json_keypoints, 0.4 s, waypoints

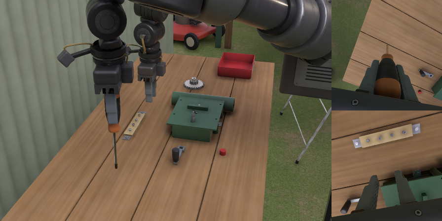R 524 -8 127, 1 0 -100, 8 -100 0, 30. L 451 390 292, 0 0 -100, 30 -95 0, 29. Base. Camera 98 1060 721, 29 -82 -49, -94 -33 -1
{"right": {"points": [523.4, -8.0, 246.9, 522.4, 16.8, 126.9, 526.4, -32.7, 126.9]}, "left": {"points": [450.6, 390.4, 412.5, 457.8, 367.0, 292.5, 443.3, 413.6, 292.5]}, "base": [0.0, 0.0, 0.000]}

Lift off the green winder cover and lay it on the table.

{"right": {"points": [400.3, -94.4, 226.2, 398.0, -69.7, 106.2, 402.1, -119.2, 106.2]}, "left": {"points": [450.8, 390.5, 413.1, 453.8, 380.8, 293.1, 447.8, 400.2, 293.1]}}
